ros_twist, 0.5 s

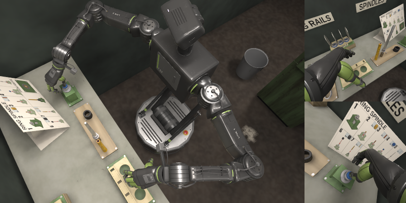R 549 -339 947, 0 2 -100, 99 15 1, 31, tips 14 24 124, 24 70 126, 6 70 125, -10 40 66, -22 39 60. L 457 267 1090, -8 -43 -90, -98 18 0, 96, tips 15 12 123, 21 -106 124, 4 -106 125, -13 -107 122, -28 -104 102. Base. Camera 513 366 2005, -28 -30 -91, -80 60 5

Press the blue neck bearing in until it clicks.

right_twist: {linear: {x: -0.002, y: 0.002, z: -0.034}, angular: {x: 0.00, y: 0.00, z: 0.00}}
right_gripper: {position: 0.031}
right_thumb: {thumb_x: 0.000, thumb_y: 0.000, thumb_z: 0.000}
right_index: {index_x: 0.000, index_y: 0.000, index_z: 0.000}
right_middle: {middle_x: 0.000, middle_y: 0.000, middle_z: 0.000}
right_ring: {ring_x: 0.000, ring_y: 0.000, ring_z: 0.000}
right_little: {little_x: 0.000, little_y: 0.000, little_z: 0.000}
left_twist: {linear: {x: -0.004, y: 0.002, z: 0.001}, angular: {x: 0.00, y: 0.00, z: 0.00}}
left_gripper: {position: 0.096}
left_thumb: {thumb_x: 0.000, thumb_y: 0.000, thumb_z: 0.000}
left_index: {index_x: 0.000, index_y: 0.000, index_z: 0.000}
left_middle: {middle_x: 0.000, middle_y: 0.000, middle_z: 0.000}
left_ring: {ring_x: 0.000, ring_y: 0.000, ring_z: 0.000}
left_little: {little_x: 0.000, little_y: 0.000, little_z: 0.000}
cmd_vel: {linear: {x: 0.000, y: 0.000}, angular: {z: 0.000}}
